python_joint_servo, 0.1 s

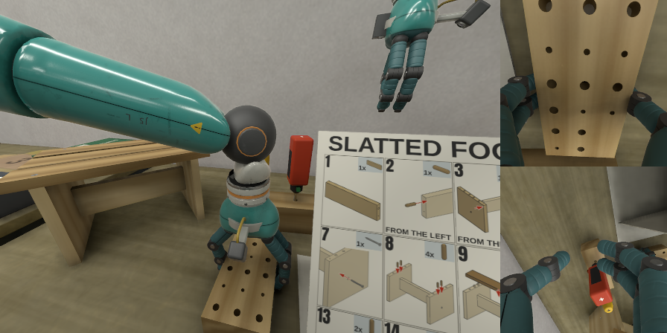R joints 104 61 -81 77 104 -93 -118, 545 -251 1057, -1 -1 -100, -91 41 0, 30, tips 0 -24 145, 12 23 147, -12 23 147. L joints 85 28 -88 90 -101 72 158, 421 1 787, 0 -1 -100, 22 98 -1, 83, tips 0 51 145, 12 -49 147, -12 -49 146. Torso joints 477. Base. Head 0 22. Camera 200 0 1069, 93 0 -37, 0 -100 0
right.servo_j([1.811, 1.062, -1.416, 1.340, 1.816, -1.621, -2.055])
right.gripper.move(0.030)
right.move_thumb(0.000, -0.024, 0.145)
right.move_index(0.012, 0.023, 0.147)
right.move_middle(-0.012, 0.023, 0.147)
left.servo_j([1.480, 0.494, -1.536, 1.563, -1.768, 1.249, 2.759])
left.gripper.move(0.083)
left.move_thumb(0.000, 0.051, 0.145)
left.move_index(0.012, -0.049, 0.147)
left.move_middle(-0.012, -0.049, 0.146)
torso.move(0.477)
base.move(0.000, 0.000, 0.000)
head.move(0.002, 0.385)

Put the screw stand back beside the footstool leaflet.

right.servo_j([1.814, 1.065, -1.415, 1.344, 1.816, -1.622, -2.052])
right.gripper.move(0.031)
right.move_thumb(0.000, -0.025, 0.145)
left.servo_j([1.483, 0.496, -1.534, 1.566, -1.765, 1.253, 2.762])
left.gripper.move(0.068)
left.move_thumb(0.000, -0.003, 0.129)
left.move_index(0.012, -0.003, 0.136)
left.move_middle(-0.012, -0.003, 0.136)
